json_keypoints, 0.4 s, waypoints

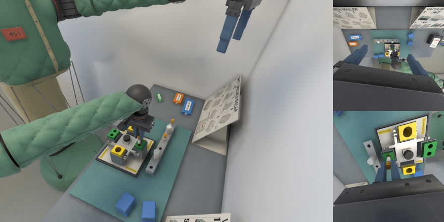R 712 48 178, 0 -1 -100, -97 -23 0, 13. L 912 159 609, 0 0 -100, 0 -100 0, 110. Base. Camera 1001 -279 740, -35 64 -68, 82 56 11
{"right": {"points": [711.3, 48.4, 298.5, 728.0, 51.6, 178.5, 695.7, 43.9, 178.4]}, "left": {"points": [912.3, 159.1, 728.5, 912.4, 93.7, 608.7, 912.4, 223.7, 608.3]}, "base": [0.0, 0.0, 0.000]}

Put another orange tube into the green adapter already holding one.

{"right": {"points": [710.7, 48.2, 258.5, 726.1, 51.2, 138.6, 696.7, 44.1, 138.5]}, "left": {"points": [912.0, 159.0, 728.8, 912.0, 93.7, 609.0, 912.0, 223.7, 608.6]}}
